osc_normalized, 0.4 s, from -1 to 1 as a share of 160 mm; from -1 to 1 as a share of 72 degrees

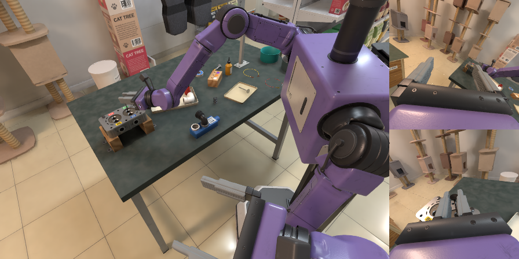R 755 -130 183, 96 -24 -17, -24 -97 4, 19. L 399 414 365, 93 -35 -7, -34 -93 17, 94. Camera 364 556 695, 12 -70 -71, -99 -9 -8

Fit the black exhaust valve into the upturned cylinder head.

[0.001, 0.000, -0.055, -0.004, -0.004, 0.000, 1.00, 0.000, 0.000, 0.000, 0.000, 0.000, 0.000, -1.00]
